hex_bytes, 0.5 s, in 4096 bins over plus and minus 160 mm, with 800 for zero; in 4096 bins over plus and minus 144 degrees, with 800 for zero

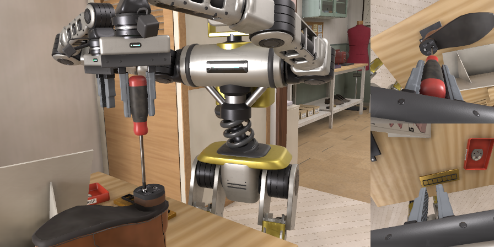R -200 138 909, 0 100 0, -73 0 69, 16. L -83 107 617, 0 100 -1, -99 0 -14, 29. Base. Camera 470, -1 21 98, 100 4 0

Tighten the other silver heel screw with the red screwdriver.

800800800800800800DAA7F68038037F9806AD8FF7800800800
